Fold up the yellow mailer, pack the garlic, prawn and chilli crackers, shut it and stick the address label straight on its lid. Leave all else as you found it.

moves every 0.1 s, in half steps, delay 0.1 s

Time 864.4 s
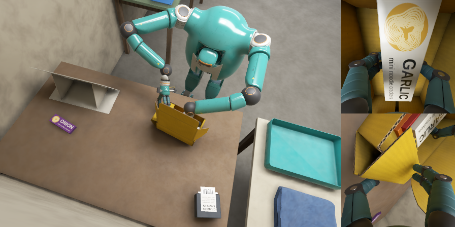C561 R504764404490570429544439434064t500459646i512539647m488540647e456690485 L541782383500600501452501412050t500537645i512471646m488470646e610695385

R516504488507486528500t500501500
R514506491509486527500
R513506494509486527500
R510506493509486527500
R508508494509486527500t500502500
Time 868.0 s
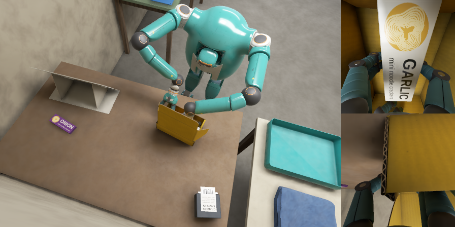C561 R507774399468574441588500453012t500482643i512514644m488508644e474684459 L541782383500600501452501412050t500538645i512471646m488470646e610695385

R499504498t500497501i500505501m500502501
Rt500500501i500502501m500499501
Rt500500501
Rm500499500
R496504500t500504499i500498500m500496499
R496506500t500510496i500493498m500491497
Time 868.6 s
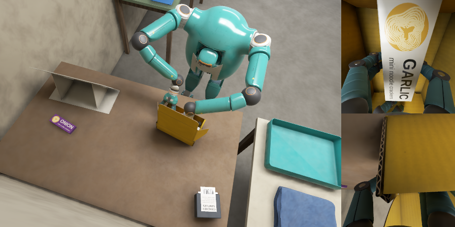C561 R508774399469574441588500453021t500479645i512520646m488513646e474684459 L541782383500600501452501412050t500538645i512471646m488470646e610695385

R493510499t500517493i500488496m500486494
R493510499t500521490i500484494m500481491
R495508498t500520490i500486494m500481491
R496508497t500519490i500489495m500480490
R496508497
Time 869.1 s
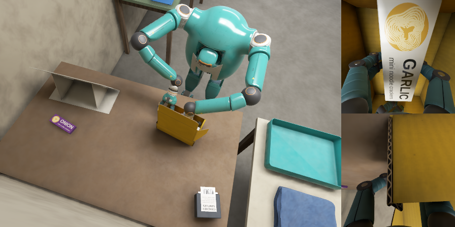C561 R506775399469574441588500453004t500488642i512509642m488508644e473685459 L541782383500600501452501412050t500538645i512471646m488470646e610695385

Rt500520490i500488495m500478490
hold
hold
R496508497
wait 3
R496514497502502499500i500487494m500478489
R496520495504504500500
R496524495e512506488
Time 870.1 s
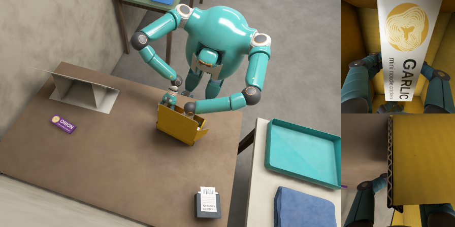C561 R506775399468574441588500453003t500488642i512508642m488508644e473685459 L541782383500600500452500412050t500538645i512471646m488470646e610695385

R496530495505504502500t500521489i500488495m500480490e512510488
R495534498
R495538498
R495538498504502500500
R497532499504504500500
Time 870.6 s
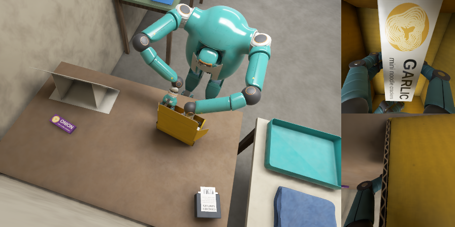C561 R506777398466574442587502451003t500488642i512508642m488508644e475686458 L541782383500600501452500412050t500538645i512471646m488470646e610695385

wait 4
R496528500
hold
hold
R496530500t500517492i500492497m500484493 Li500509499m500509499
R496532500t500511496i500497500m500488496
Rt500508498i500499501m500491497
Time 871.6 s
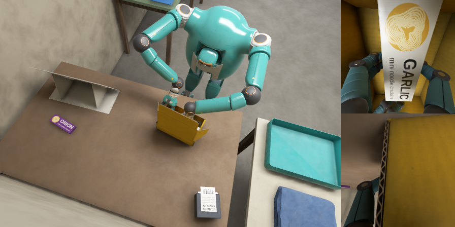C561 R506778398465574443587503451003t500488642i512508642m488508644e475687457 L541782383500600500452500412050t500538645i512471646m488470646e610695385

Rt500505499i500501501m500492498
Rt500504499i500502501m500494498
Rt500503499i500502501
Ri500502501m500495499
Rm500494499
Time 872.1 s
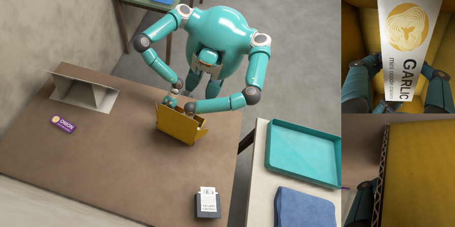C561 R506779399466576445587503450006t500486643i512511644m488508645e476687457 L541782383500600500452500412050t500538645i512471646m488470646e610695385

Rt500503500
R495520498
hold
R495510498495500503500
R496502500
R495494498494498501500
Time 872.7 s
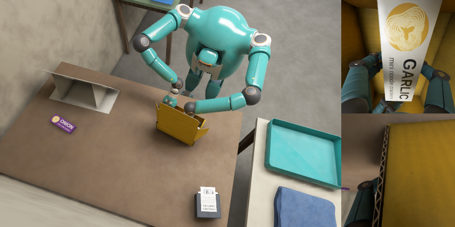C561 R506779399466577445587503451007t500486644i512512645m488509646e475687457 L541782383500600501452501412050t500538645i512471646m488470646e610695385

R495486498493496499500i500500501m500493498
R495482498493496499500
R497484499495498498500i500499500m500491497
R499492498t500503499m500490496
R499496498
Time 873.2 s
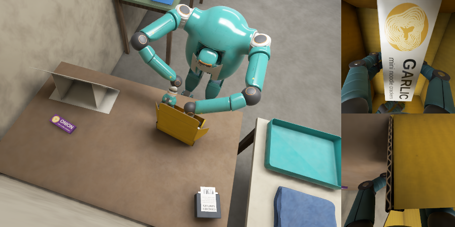C561 R505775399469575442588500453007t500487644i512512645m488510648e473685459 L541782383500600501452501412050t500538645i512471646m488470646e610695385

Ri500499500
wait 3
Rt500501500m500495498
Rt500501500m500500501
Rt500499500i500502500m500502500
Rt500497500i500503500m500503500
Rt500495500i500505500m500503499
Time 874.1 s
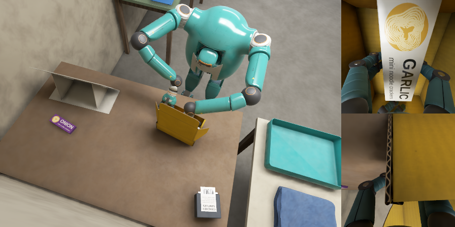C561 R505775399468575441588500453008t500486645i512512645m488511648e473684459 L541782383500600501452501412050t500538645i512471646m488470646e610695385

Rt500491500i500509500m500511498
Rt500494501i500507501m500511499
Rt500496501i500505501
Ri500503501m500503500
Rt500499500
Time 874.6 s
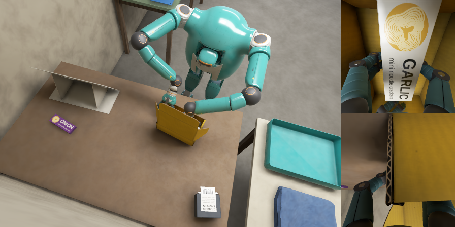C561 R505775399468575441588500452026t500478645i512520646m488522647e473685459 L541782383500600501452501412050t500538645i512471646m488470646e610695385

R500500500
R500498500
R500488500
R500476500e501476502
R501458502e498460505
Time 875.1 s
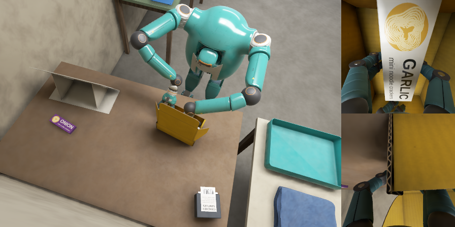C561 R506773399469575441588500453028t500477645i512522646m488523647e473684460 L541782383500600501452501412050t500538645i512471646m488470646e610695385

R501440506502498499500e494446514
R501428511508492498500
R499426516516484497500
R498428523522476496500
R498430528528472493500
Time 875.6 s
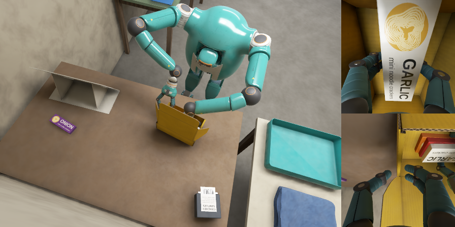C561 R506753403477581446593502463028t500477645i512522646m488523647e469663468 L541782383500600501452501412050t500538645i512471646m488470646e610695385

R500440522525474492500
R499456516519480493500
R498474510512486497500
hold
hold
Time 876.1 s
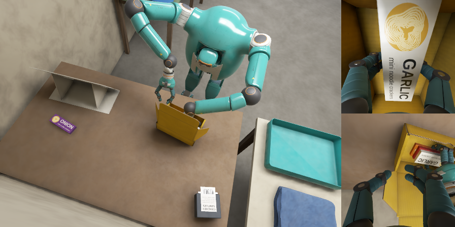C561 R506743408489589456598502479028t500477645i512522646m488523647e468653478 L541782383500600501452501412050t500538645i512471646m488470646e610695385

hold
R499500498
R499498498502500499500
R496488495502496499500 L504508500
R492476493503490501500 L505504497
R486460489503484501500 L504500498
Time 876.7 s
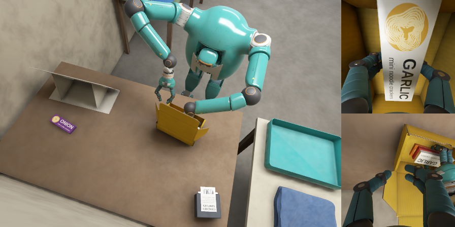C561 R506742408489589457598502480028t500477645i512522646m488523647e468652478 L541782383500600501452501412050t500538645i512471646m488470646e610695385

R481446485504478500500 L502498499
R479440484506476499500e499476530 L495498503
R479442484507476501500e499480525 L487498506
R477448480505476502500e497492517 L478500510
R477458476504478500500e497498508 L475500512
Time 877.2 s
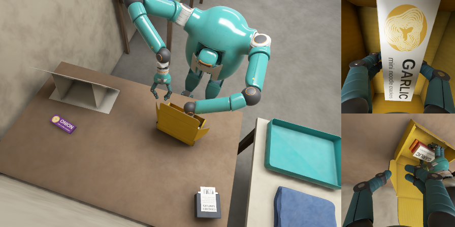C561 R502728404497591460600503500028t500477645i512522646m488523647e467646486 L541781383500600501452501412050t500538645i512470647m488470647e610694385

R475478467504480500500 L479502512
R477490462504482500500 L484502508
R483496468503488501500 L490500503
R488504479501494502500 L496504502
L501504502
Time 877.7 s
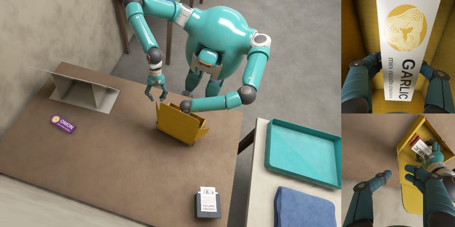C561 R496721396504593464599502517028t500477645i512522646m488523647e466648484 L536781385500600501452501412050t500537645i512470647m488469647e605695387

R499502498
hold
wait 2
Lt500489498i500508498m500508498
Lt500496500i500503500m500503500
Lt500501500i500499500m500499500
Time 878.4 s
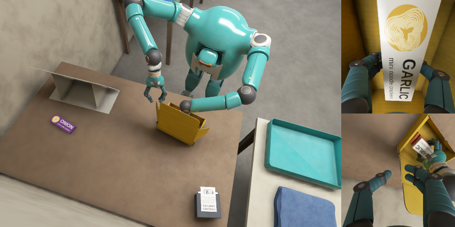C561 R495722395504593463598503518028t500477645i512522646m488523647e467649483 L536782385500600501452501412050t500538645i512471647m488470647e605695387

Lt500502500i500497500m500497500
Lt500503500i500496500m500496500
Lt500503500i500495500m500495500
Lt500511500i500482500m500483500
Lt500509500i500479499m500480499
Lt500504500i500480499m500481499
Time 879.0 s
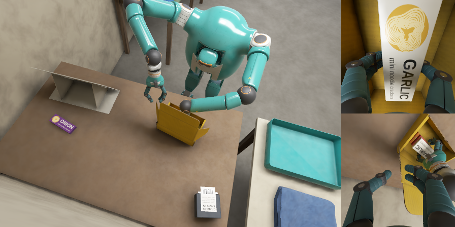C561 R495722395504593463598503518028t500477645i512522646m488523647e467649483 L536782385500600501452501412070t500547646i512460647m488459647e605695387

Li500487499m500490499
Lt500499500i500495500m500501500
Li500504501m500505501
Li500507501m500506501
Li500507500m500504500
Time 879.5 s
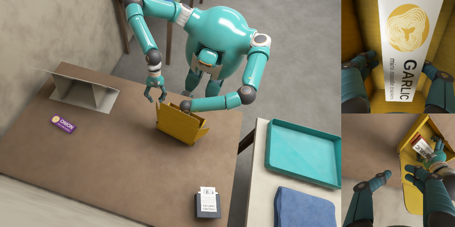C561 R495722395504593463598503518028t500477645i512522646m488523647e467649483 L536782386500600501452501412083t500548646i512447646m488449647e605696387

Li500506500m500503500
Lm500502500
Li500502500m500501500
L500490500t500494500i500509500m500508500
L500470500t500489500i500512500m500512500
L503442501i500512500m500512500e510458493
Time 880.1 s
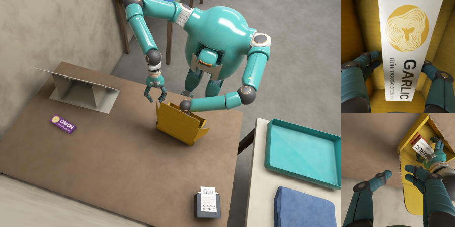C561 R495722395504593463598503518028t500477645i512522646m488523647e467649483 L536781385500600501452501412076t500548646i512454646m488454647e605695386

L506418504t500491500i500512500m500512500e516442492
R500500500 L514406502499494503500t500502500i500512500m500512500e529440491
L523406498501488506500i500512500m500512500e546444489
L539412492503480510500t500495499i500501499m500501499e565448487
L553418490502472513500t500496500i500502500m500503500e584450486
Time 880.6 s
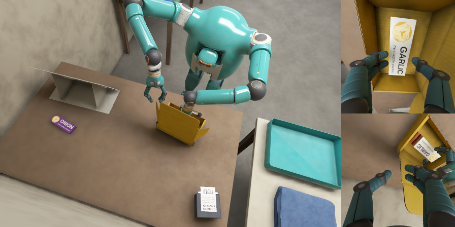C561 R495722395504593463598503518028t500477645i512522646m488523647e467649483 L539760385498600500456499410050t500540646i512473647m488473647e613681384

L562422486501466515500t500488500i500503500m500503500e598454491
L564422480502462517500t500488500e604458499
L562424472502462519500t500498500i500502500m500502500e601462507
L555428462502462519500t500494498i500507499m500507499
L549434450502462517500t500499500i500500501m500501500
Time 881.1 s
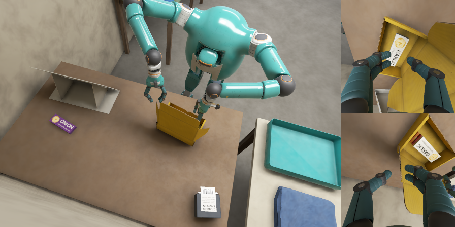C561 R495722395504593463598503518028t500477645i512522646m488523647e467649483 L554738380482598497487495401034t500528646i512477646m488477647e639669383

L540438441502464517500t500493499i500503499m500503499
L531448436502466517500t500499501i500498501m500498501
L519460433501468515500t500498500i500501500m500501500
L505478442502474513500i500498501m500498501
L493498459502484508500t500499500i500499500m500499500
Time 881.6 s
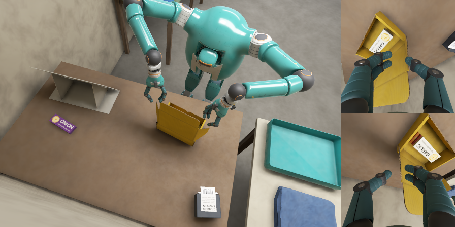C561 R495722395504593463598503518028t500477645i512522646m488523647e467649483 L564722364469594490522496402028t500524645i512479647m488479647e655665386

L490506476500490504500
L494504492498496501500i500499500m500499500
hold
hold
hold
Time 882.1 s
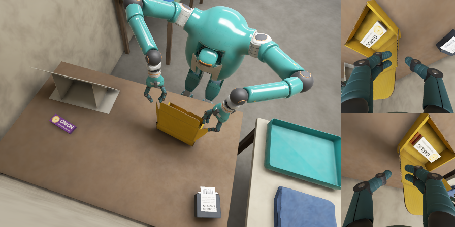C561 R495722395504593463598503518028t500477645i512522646m488523647e467649483 L562722358466593487530498405028t500523645i512478647m488478647e655666386

hold
R505518502498498501500t500505500i500495500m500495500 L505518502496498502500t500496500i500505500m500505500e508498503
R510538502494498501500 L508538503493496503500
R508546498i500495500m500495500 L503546501t500496500i500505500m500505500
R504546494t500505500i500495500m500494500e503512483 L496546497t500496500i500505500m500505500
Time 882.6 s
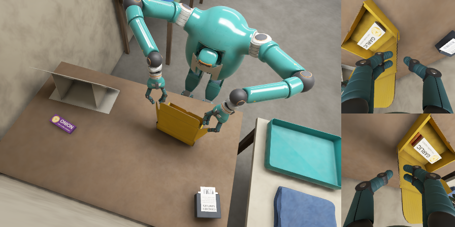C561 R496727395504592461598504519021t500481645i512518647m488519647e466650483 L563728359465592484532495405021t500520645i512482647m488481647e656666386

R500546491i500495500m500494500 L494546496t500496500i500505500m500505500
R498540492t500505500i500495500m500494500 L496542495t500496500i500505500m500505500
R500524496t500505500i500495500m500494500 L496526497t500496500i500505500m500505500
Rt500505500i500495500m500494500 Lt500496500i500505500m500505500
Rt500505500i500495500m500494500 Lt500496501i500506500m500505500
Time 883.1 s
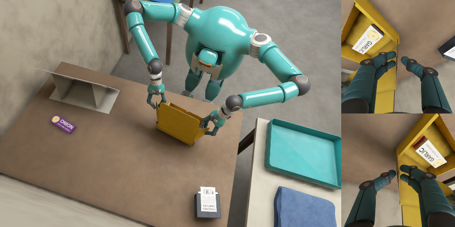C561 R496736393504592461598504519006t500488645i512511647m488511647e466654478 L562737358465592483532495405009t500514645i512488647m488488647e655671385

Rt500505500i500495500m500494500 Lt500496501i500506500m500506500
Rt500499500i500495500m500498499 Lt500495500i500505500m500506500
Rt500510495i500493496m500491495 Lt500494500m500502500
R503502501500508500500t500520488i500486492m500483491 L499500503500492500500t500489495i500508496m500508496
R507502501500516500500t500528483i500481489m500478488 L497500508502482499500t500479488i500516491m500517491
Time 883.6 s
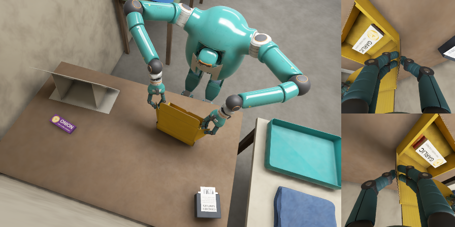C561 R496736393503592461598504518000t500490645i512506646m488507647e467654478 L562737358465592483532495406000t500510647i512494648m488492648e655671385

R512500503502528499500i500482490 L494502514502470499500t500472481i500523486m500524486
R517500503504536498500 L491502518502460499500t500473482i500522487m500523487
R519502502502540499500e530478474 L492502520503456501500t500473483i500522488m500523487e477486498
R521502503500542500500 L492502520503456501500
R521504503499542498500 L491504522501456502500
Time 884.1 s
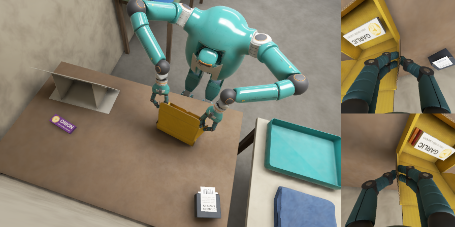C561 R500737394492592462599503488000t500492644i512505645m488506646e471650474 L561737362472592474561496421000t500508645i512495646m488494646e651669384

R521506503496542497500 L491506522500456504500
R520508504496542497500 L490508520501456506500
R521508503494540496500 L490508520501456506500
R521510503492540497500e528492475 L490510520500458509500
R520510504491538495500e526496476 L489510519498460510500
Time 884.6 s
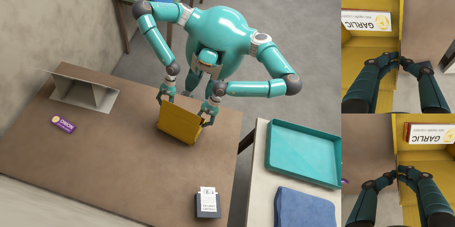C561 R506738395479590463585499448000t500492644i512505646m488506646e480647466 L558739368481591462590501456000t500508645i512495646m488494646e642669383

R515510504493532495500e518500482 L492510515500466509500
R510508502496522495500 L495508509501476506500
R504506500499512498500 L497506504502488504500
hold
hold
